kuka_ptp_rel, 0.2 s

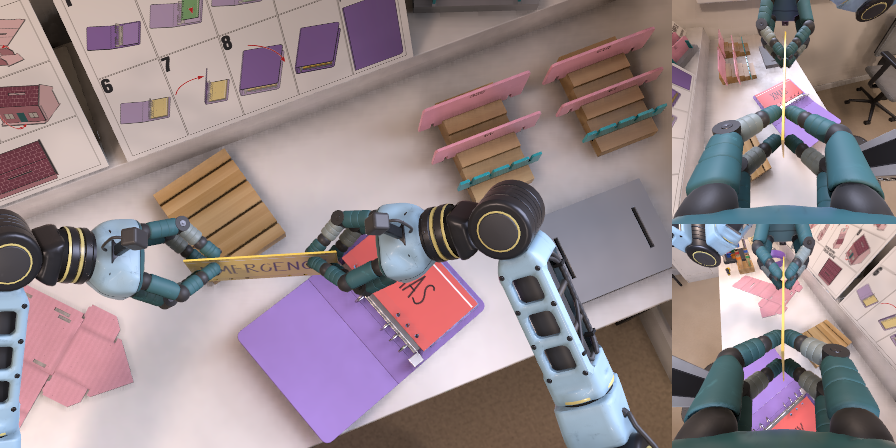R joints 48 13 -37 82 89 -84 35, 488 58 245, -18 82 -54, 98 20 -2, 0, tips 19 -7 129, 19 5 130, -19 5 130, -19 -7 130. L joints 15 33 7 110 90 -96 39, 459 196 248, 17 -82 -54, -98 -21 1, 2, tips 18 8 130, 19 -10 130, -19 -10 131, -19 8 130. Torso joints 718. Base. Camera 241 18 1310, 26 3 -96, 14 -99 1

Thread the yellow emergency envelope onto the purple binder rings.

L: GRIP(13.4)
L: SET_thumb({thumb_x -0.1, thumb_y 2.6, thumb_z 0.1})
L: SET_index({index_x 0.0, index_y -2.0, index_z 0.1})
L: SET_middle({middle_x 0.0, middle_y -1.9, middle_z -0.4})
L: SET_ring({ring_x 0.0, ring_y 2.6, ring_z 0.1})
